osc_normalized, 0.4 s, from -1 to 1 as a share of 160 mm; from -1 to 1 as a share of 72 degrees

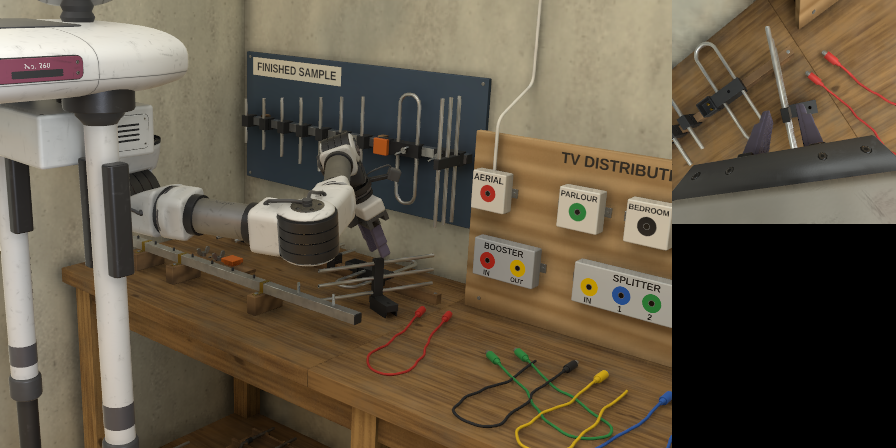R 727 -163 130, 40 -13 -91, -32 -95 0, 34. Base. Camera -581 -1287 665, 70 66 -27, 69 -72 3

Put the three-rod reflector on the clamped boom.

[0.002, 0.001, -0.066, 0.000, 0.000, 0.000, 0.38, 0.000, 0.000, 0.000]
